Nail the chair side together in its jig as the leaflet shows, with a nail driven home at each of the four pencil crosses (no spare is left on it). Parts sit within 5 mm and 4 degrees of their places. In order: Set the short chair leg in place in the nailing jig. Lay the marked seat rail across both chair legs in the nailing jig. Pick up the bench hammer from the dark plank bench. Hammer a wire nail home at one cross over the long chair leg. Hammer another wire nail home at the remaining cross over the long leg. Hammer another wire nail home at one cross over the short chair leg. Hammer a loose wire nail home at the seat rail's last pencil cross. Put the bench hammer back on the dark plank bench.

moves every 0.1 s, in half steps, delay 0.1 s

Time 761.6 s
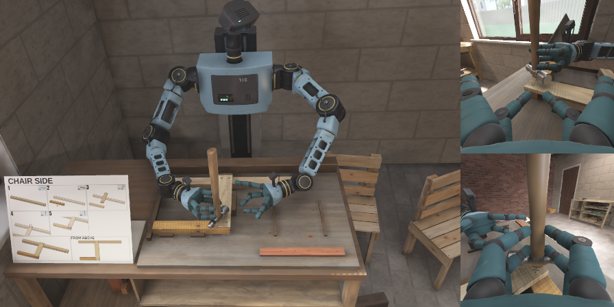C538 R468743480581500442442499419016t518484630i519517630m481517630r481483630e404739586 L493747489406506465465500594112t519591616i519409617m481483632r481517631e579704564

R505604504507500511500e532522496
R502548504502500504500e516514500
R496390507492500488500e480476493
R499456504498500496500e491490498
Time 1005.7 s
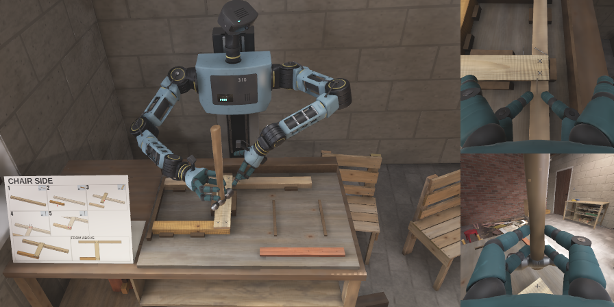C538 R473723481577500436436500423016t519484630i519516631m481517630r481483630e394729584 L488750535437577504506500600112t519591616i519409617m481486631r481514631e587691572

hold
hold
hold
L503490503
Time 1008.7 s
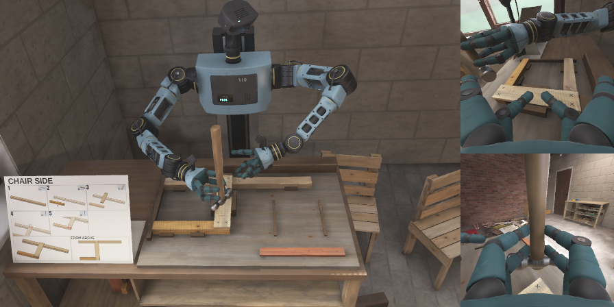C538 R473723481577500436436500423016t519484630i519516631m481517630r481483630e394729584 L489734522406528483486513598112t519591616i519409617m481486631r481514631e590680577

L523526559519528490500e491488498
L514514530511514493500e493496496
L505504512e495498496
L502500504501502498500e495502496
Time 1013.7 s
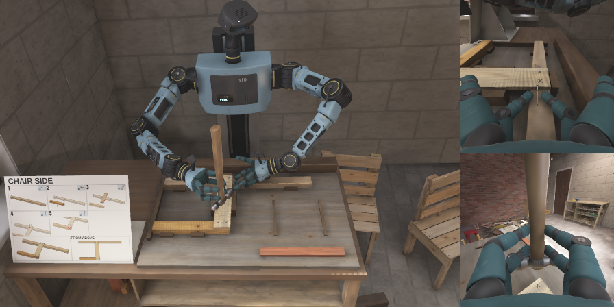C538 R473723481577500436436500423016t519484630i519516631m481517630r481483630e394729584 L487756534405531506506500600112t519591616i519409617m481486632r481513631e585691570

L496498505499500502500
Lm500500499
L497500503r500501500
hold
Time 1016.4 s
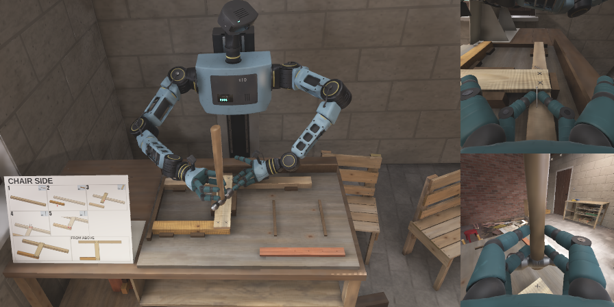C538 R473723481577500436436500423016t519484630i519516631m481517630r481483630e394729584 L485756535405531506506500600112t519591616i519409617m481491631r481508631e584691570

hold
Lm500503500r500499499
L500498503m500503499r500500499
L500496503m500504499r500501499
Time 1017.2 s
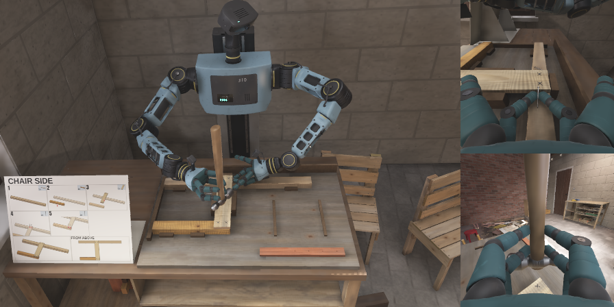C538 R473723481577500436436500423016t519484630i519516631m481517630r481483630e394729584 L486755535405531506506500600112t519591616i519409617m481494631r481510631e585691571

L486474504500498503500
L469480505499492507500
L452488507501488511500
L441496507498486514500
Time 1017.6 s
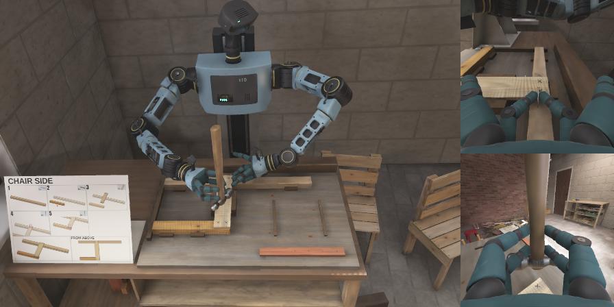C538 R473723481577500436436500423016t519484630i519516631m481517630r481483630e394729584 L483751535405529505505500600112t519591616i519409617m481494631r481510631e585689571

L437500506500486516500
L434500507500484516500
L435500508500484516500
L447500507500486513500
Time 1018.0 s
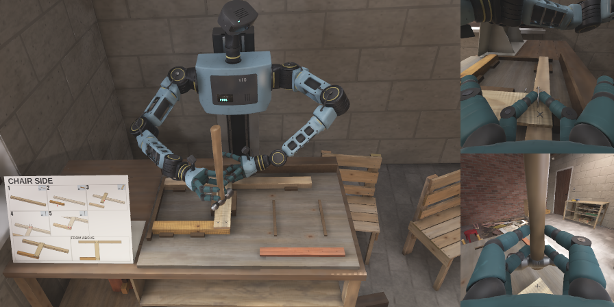C538 R473723481577500436436500423016t519484630i519516631m481517630r481483630e394729584 L471750535402520495495500600112t519591616i519409617m481494631r481510631e583702569

L461500506499490510500
L478500505
hold
L499500504499498502500
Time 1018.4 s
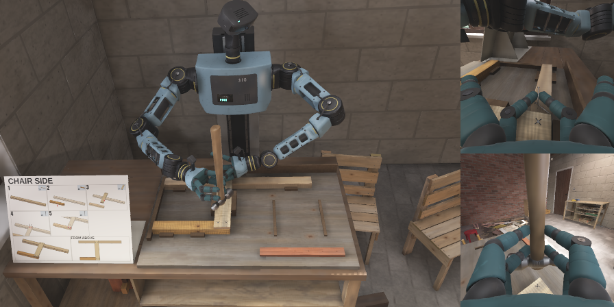C538 R473723481577500436436500423016t519484630i519516631m481517630r481483630e394729584 L464750536402515490490500599112t519591616i519409617m481494631r481510631e581709569

hold
hold
hold
L502502501
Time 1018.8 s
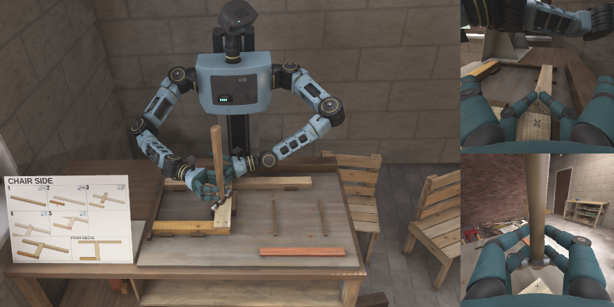C538 R473723481577500436436500423016t519484630i519516631m481517630r481483630e394729584 L464750536402514489489500599112t519591616i519409617m481494631r481510631e582709569

L502506501
L503510500500500497500
L503512500
L506508500
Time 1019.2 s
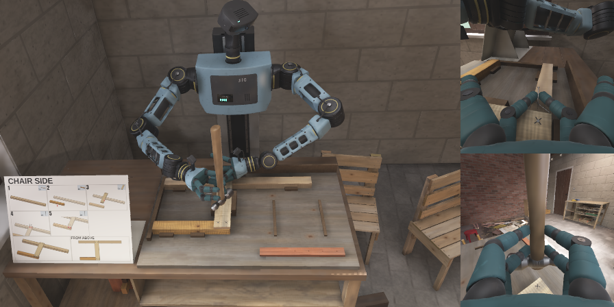C538 R473723481577500436436500423016t519484630i519516631m481517630r481483630e394729584 L464752535402515489489500599112t519591616i519409617m481494631r481510631e582710569

L506502502
L509498502
L507494504500500503500
L507492504500500506500
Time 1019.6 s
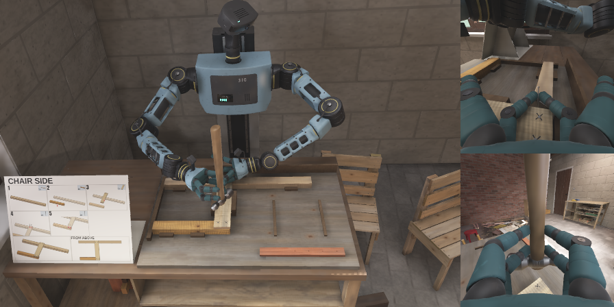C538 R473723481577500436436500423016t519484630i519516631m481517630r481483630e394729584 L465752535402515489489500599112t519591616i519409617m481494631r481510631e582709569

L507492504499500507500
L507494504
L507494504499500504500
L510494503
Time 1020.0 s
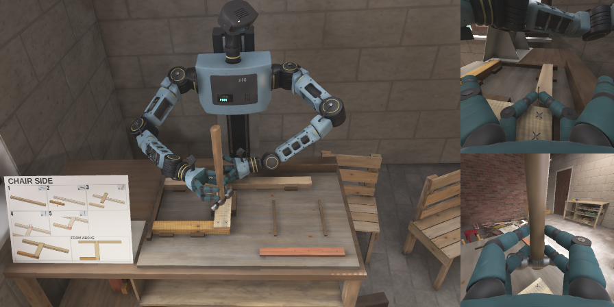C538 R473723481577500436436500423016t519484630i519516631m481517630r481483630e394729584 L467751535401512489489500599112t519591616i519409617m481494631r481510631e583710570

L510494503
L510496503
L510496503
L507498504
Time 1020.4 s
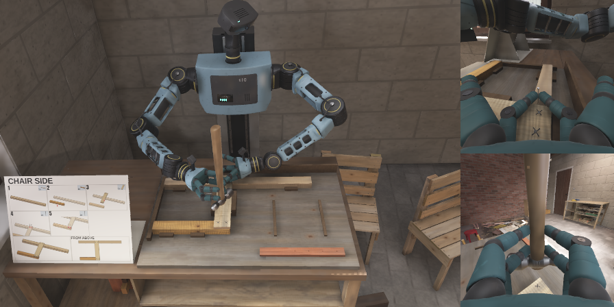C538 R473723481577500436436500423016t519484630i519516631m481517630r481483630e394729584 L468751536401511489489500599112t519591616i519409617m481494631r481510631e585710571

L506498502
hold
L503498503
L500498503
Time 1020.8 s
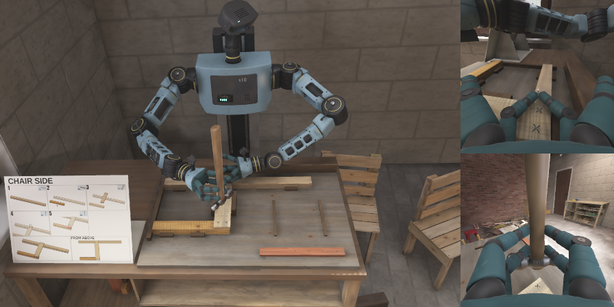C538 R473723481577500436436500423016t519484630i519516631m481517630r481483630e394729584 L469751536401511489489500599112t519591616i519409617m481494631r481510631e585709571

L499496504
L497492503
L499486502
L502480501
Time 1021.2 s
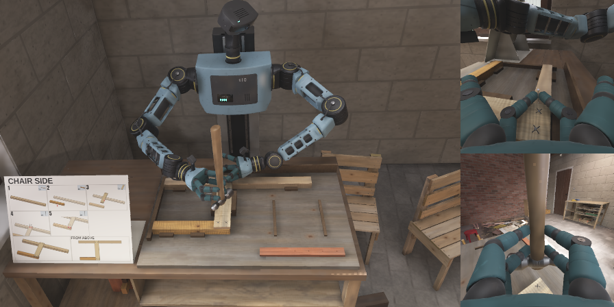C538 R473723481577500436436500423016t519484630i519516631m481517630r481483630e394729584 L469749536401511489489500599112t519591616i519409617m481494631r481510631e585709571

L503478500499498502500
L505480497
L507484495
L505490497500498500500
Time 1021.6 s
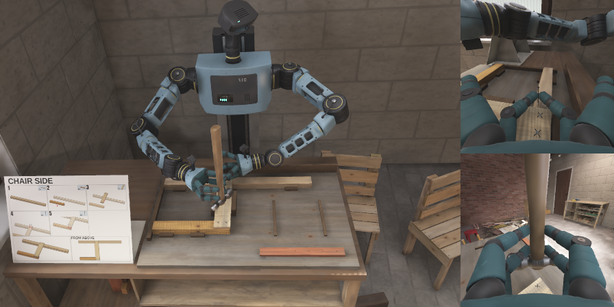C538 R473723481577500436436500423016t519484630i519516631m481517630r481483630e394729584 L470746535401511488488500599112t519591616i519409617m481494631r481510631e586707571

hold
hold
hold
L493502505
L488506505500502500500
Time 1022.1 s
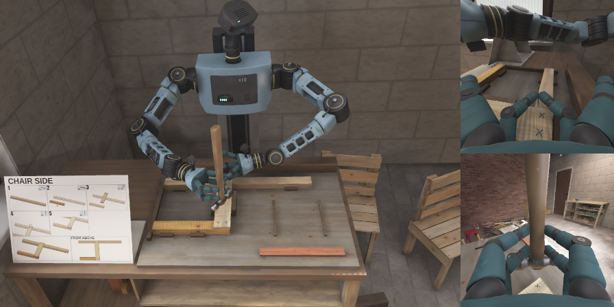C538 R473723481577500436436500423016t519484630i519516631m481517630r481483630e394729584 L470746534401511487487500599112t519591616i519409617m481494631r481510631e587707572

L481512507
L478514507500502500500
L481514507
L488514505
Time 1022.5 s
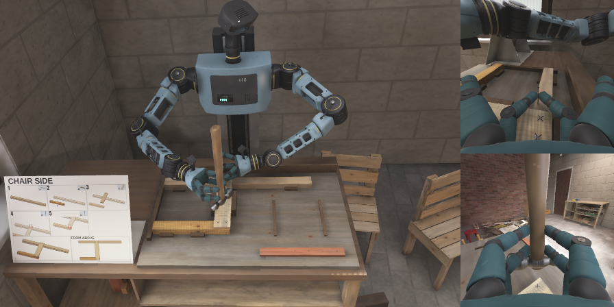C538 R473723481577500436436500423016t519484630i519516631m481517630r481483630e394729584 L467748535401511488488500599112t519591616i519409617m481494631r481510631e584709570

L497514503
L500512503
L502512504
L502510504
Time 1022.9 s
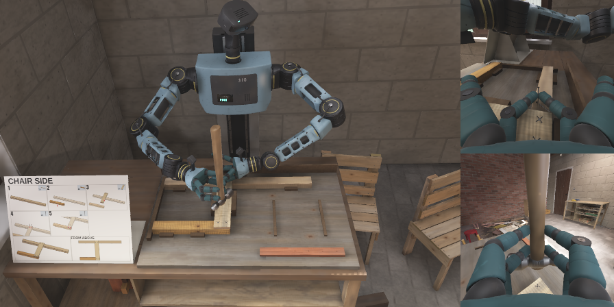C538 R473723481577500436436500423016t519484630i519516631m481517630r481483630e394729584 L466750535401511489489500599112t519591616i519409617m481494631r481510631e583711570

L505506504
L506500502
L507498504
L507496504
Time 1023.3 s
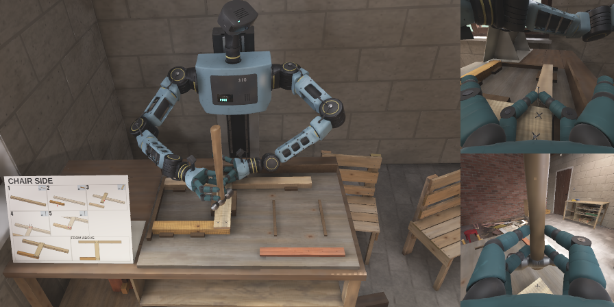C538 R473723481577500436436500423016t519484630i519516631m481517630r481483630e394729584 L466752535401511489489500599112t519591616i519409617m481494631r481510631e583711570

L506496502
L506496502
L506496502
L505496504
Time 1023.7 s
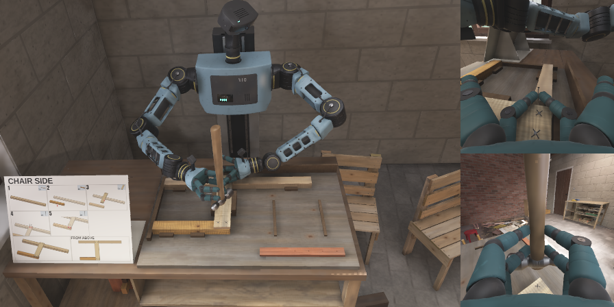C538 R473723481577500436436500423016t519484630i519516631m481517630r481483630e394729584 L467752535401511489489500599112t519591616i519409617m481494631r481510631e584711571

L505496504
hold
L503498503
hold
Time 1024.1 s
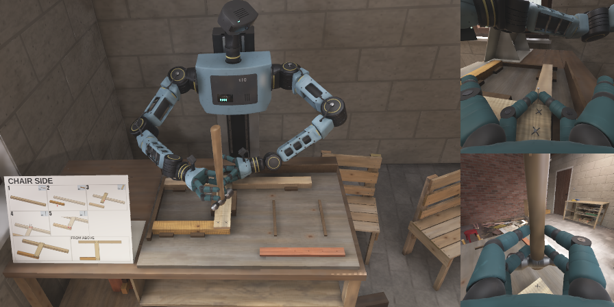C538 R473723481577500436436500423016t519484630i519516631m481517630r481483630e394729584 L468751536401511489489500599112t519591616i519409617m481494631r481510631e585711571

hold
hold
hold
hold
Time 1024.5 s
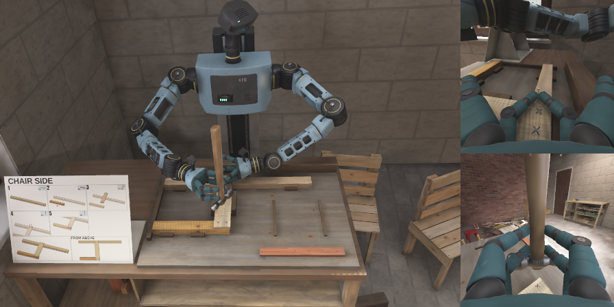C538 R473723481577500436436500423016t519484630i519516631m481517630r481483630e394729584 L468751536401511489489500599112t519591616i519409617m481494631r481510631e585711571

hold
hold
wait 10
L497496503
L497494503
